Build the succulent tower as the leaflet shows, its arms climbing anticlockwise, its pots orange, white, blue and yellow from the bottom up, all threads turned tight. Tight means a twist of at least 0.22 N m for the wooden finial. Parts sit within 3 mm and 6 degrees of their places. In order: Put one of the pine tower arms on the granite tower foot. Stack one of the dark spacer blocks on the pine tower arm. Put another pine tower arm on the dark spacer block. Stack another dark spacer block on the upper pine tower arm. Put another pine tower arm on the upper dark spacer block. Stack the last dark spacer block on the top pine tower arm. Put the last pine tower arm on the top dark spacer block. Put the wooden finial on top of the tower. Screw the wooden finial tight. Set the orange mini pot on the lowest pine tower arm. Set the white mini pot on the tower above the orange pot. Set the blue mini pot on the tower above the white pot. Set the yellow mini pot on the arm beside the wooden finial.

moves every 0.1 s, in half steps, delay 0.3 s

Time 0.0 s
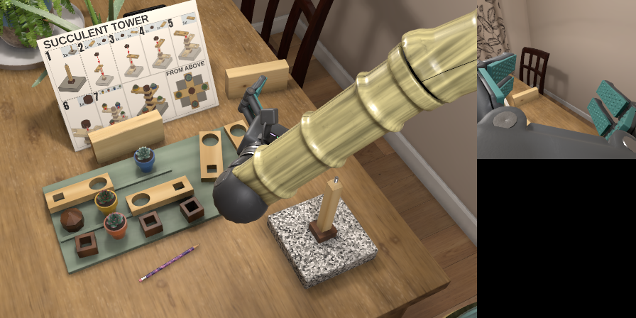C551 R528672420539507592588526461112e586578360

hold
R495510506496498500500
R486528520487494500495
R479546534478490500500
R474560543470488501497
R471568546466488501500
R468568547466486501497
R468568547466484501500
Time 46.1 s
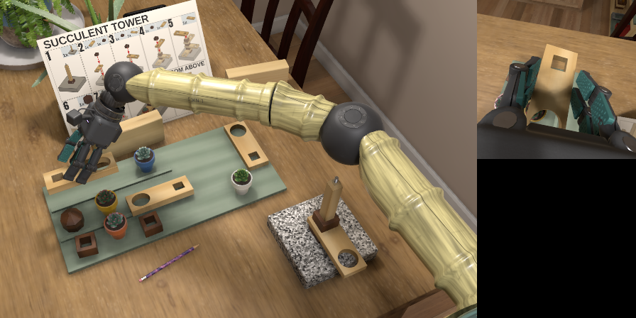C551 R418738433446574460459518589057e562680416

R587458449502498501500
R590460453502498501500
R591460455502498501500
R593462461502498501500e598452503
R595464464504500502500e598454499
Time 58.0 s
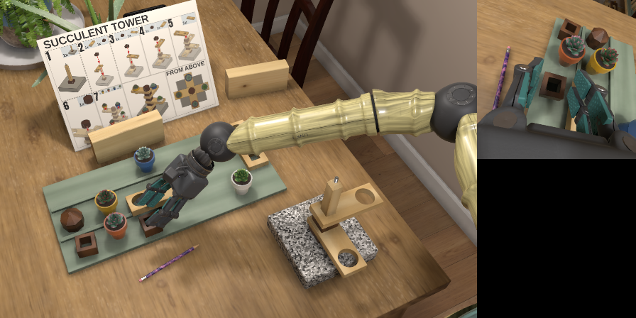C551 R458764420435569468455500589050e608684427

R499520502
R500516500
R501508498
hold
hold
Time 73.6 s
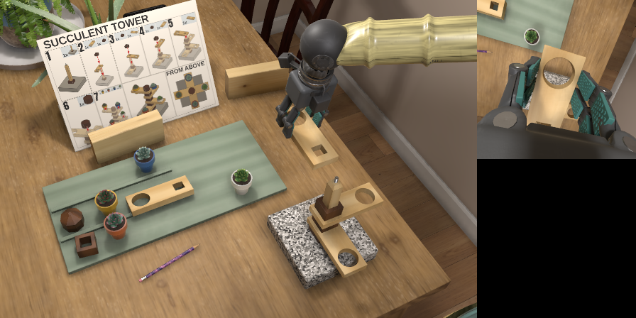C551 R541708439494599514591500542058e661626401

R538498436e545510482
R525500459
R511502481
hold
hold
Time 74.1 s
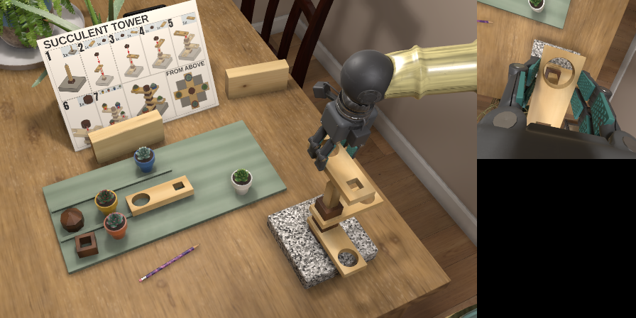C551 R553706418494599514591500542058e675627395

R498500499
R499500502
R492504516
R482508533500498500500
R475512548
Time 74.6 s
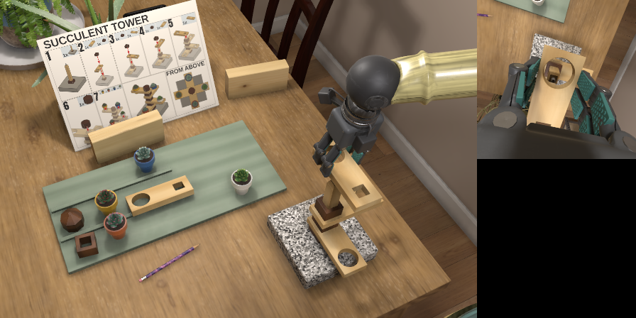C551 R554706416494599513591500542058e675627395

R472514553
R474516549
R477518542
R488524525
R496526509
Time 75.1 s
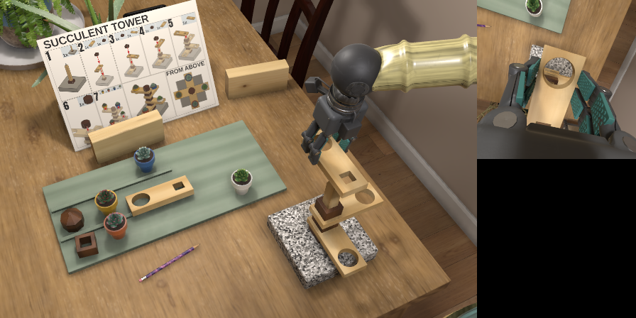C551 R548710429494599512590500543058e667628399

R499524502
R498520499
R498520499
R500518500
R501516498
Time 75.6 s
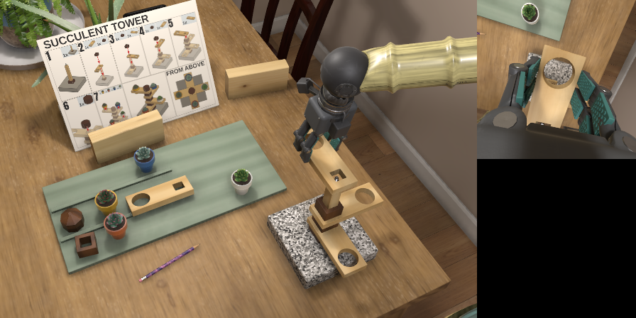C551 R546716432494599513590500543058e664630402

R499514497
hold
hold
hold
R500520500
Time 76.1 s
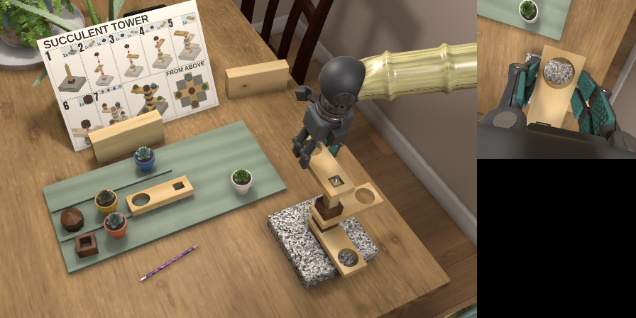C551 R546721432494599513590500543058e664631403

R500542500
R499556502e497526516
R499556502499498502500
R500542500
R500526500
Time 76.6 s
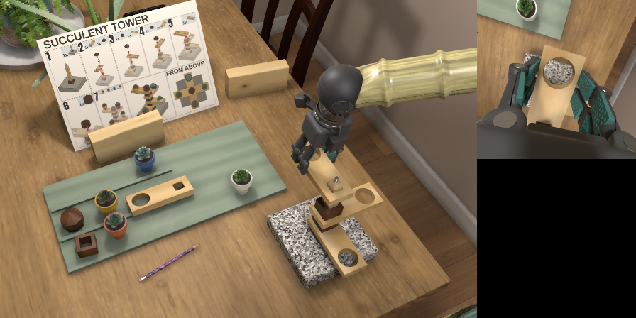C551 R546728432494599513590500543058e663634405

R500518500
R500514500
R500508500
hold
hold
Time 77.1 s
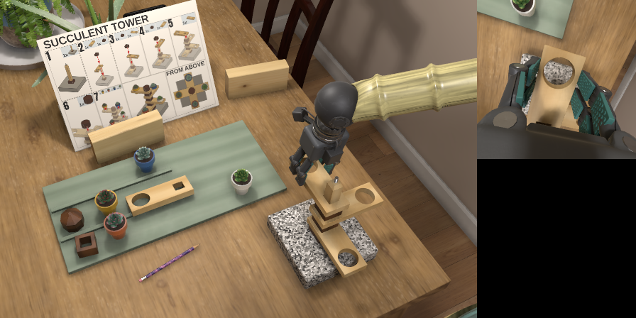C551 R546736432494599512590501543058e662637407

R500500500500500500500
hold
hold
hold
R500500500500500500512
hold
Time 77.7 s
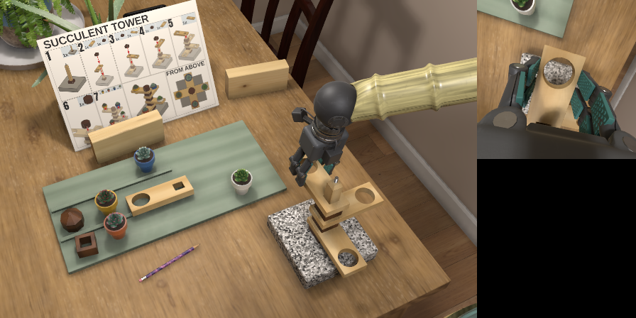C551 R546736432494599512590501543058e661637407

hold
hold
R498498499
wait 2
R500482500504500502500
R498464499
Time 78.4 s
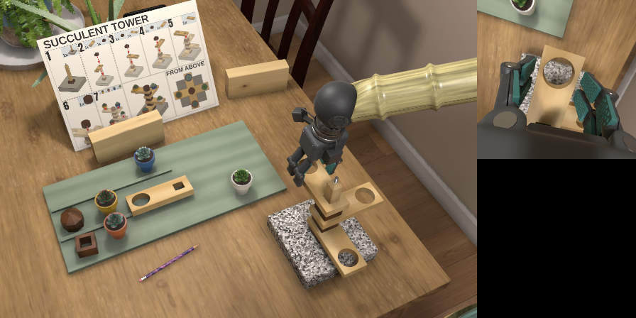C551 R546736432494599511590501543070e661637407

R487454494502496501500
R470460492502490501500
R445480489504482502500
R424500483505476503500
R408512479507470504500
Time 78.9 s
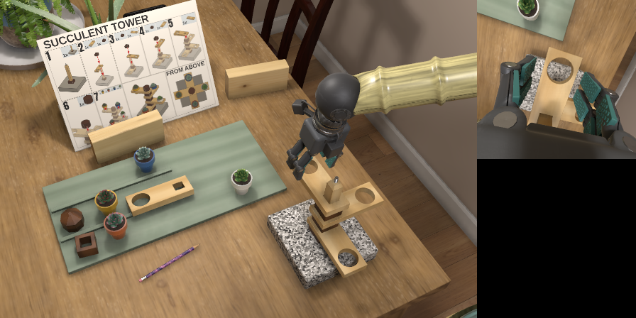C551 R543728432492599513589501546070e661634406

R400516476508468506500
R399516475507468508500
R400518478507466508497e426514524
R398518477505466507500e424518523
R399518475505468507495e423520520
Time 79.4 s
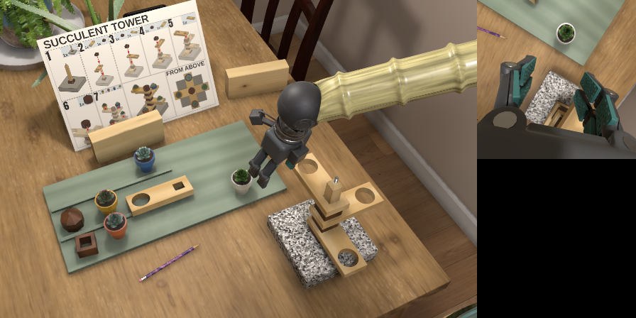C551 R519730427484597516573500569070e641632411

R399516475506468510500
R399516475506466510500
R400518476505466509500
R398518477505466509500
R398516477504468511500
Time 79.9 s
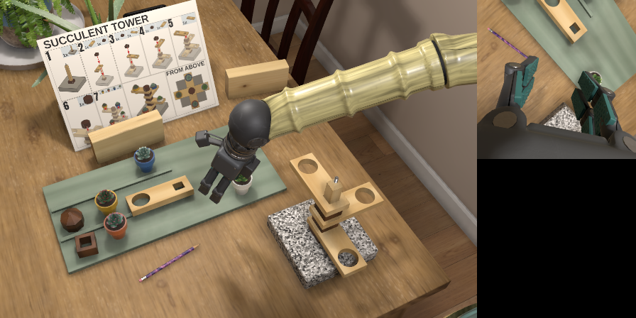C551 R491735420473595514548500588064e619637417

R400516478502468510500
R400516478502466510500
R400518476501466512500
R400518476501468512500
R400516478502468510500
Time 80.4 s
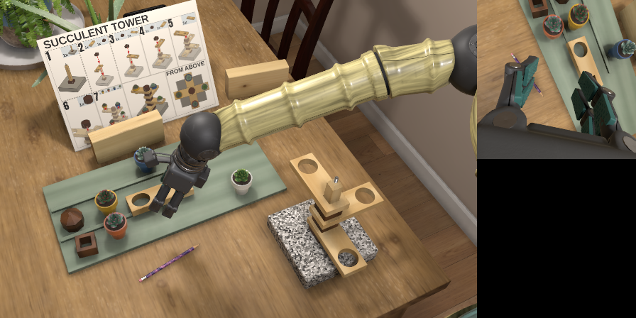C551 R463739414463593506518501598064e598646419

R398516477502468510500
R400518476501468512500
R406520479499468511500
R414524480500472509500
R437540487501480507500
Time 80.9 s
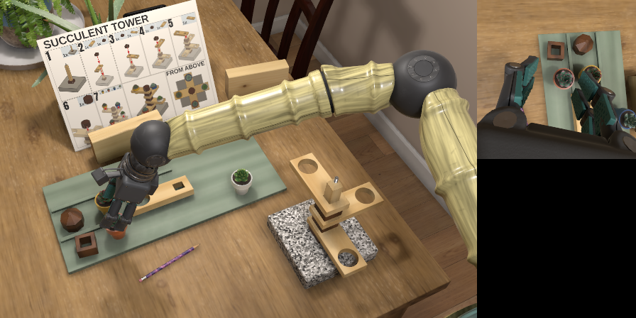C551 R435744408455589493487500599064e577662419

R463554493499488506500
R486550497
R497538501
R500520500
hold
